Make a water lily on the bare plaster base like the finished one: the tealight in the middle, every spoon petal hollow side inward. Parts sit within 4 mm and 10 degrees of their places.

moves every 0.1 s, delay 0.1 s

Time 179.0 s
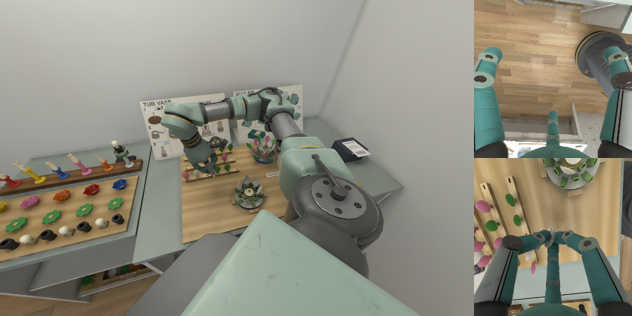C545 R480616341526596506455518413002t500488646i506504646m493504645e530560360 L347571242500600500563500578142t500582647i571459647m429459647e379527180 E449545

R562516463505526496500
R554518472504522497500
R544519480503517497500
R531518489
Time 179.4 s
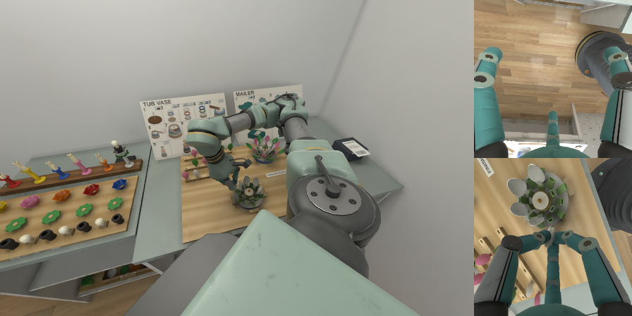C545 R499621330530595504434524429002t500488646i506504646m493504645e543564359 L347570242500600500563500578142t500582647i571459647m429459647e379527181 E449545

R520516495i491488492m509490493
R510511498
hold
hold
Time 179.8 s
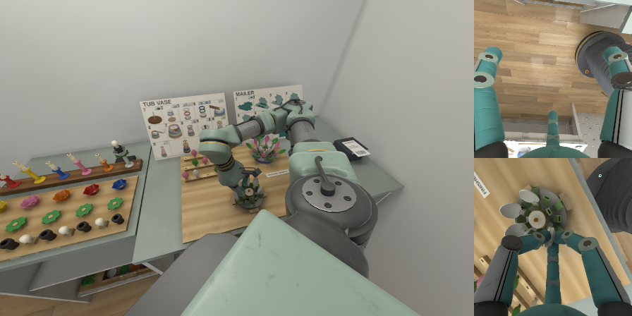C545 R506626328532595503430526433003t500488646i506504646m493504645e550568358 L347570242500600500563500578142t500582647i571459647m429459647e379527181 E449545

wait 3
R501499499i492488492m508490493
R501501499501499501500
R501503499501499502500
R501505499501499502500
